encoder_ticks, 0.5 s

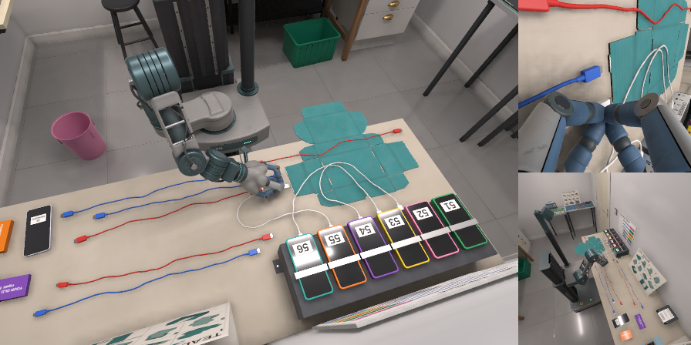R joints 80 -92 28 129 -46 1 -15, 392 143 848, 12 76 -64, 77 34 54, 3, tips 0 -11 154, 9 0 153, 0 10 154, -9 0 153. Torso joints 517. Base. Camera 779 -64 1668, -47 17 -86, 29 96 2
2963,1006,2361,3521,1524,2055,1879,3,0,-11,154,9,0,153,0,10,154,-9,0,153,517,0,0,2048

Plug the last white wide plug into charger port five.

2962,1005,2367,3520,1525,2052,1877,0,0,-8,152,2,0,150,0,3,150,-2,0,150,516,0,0,2048
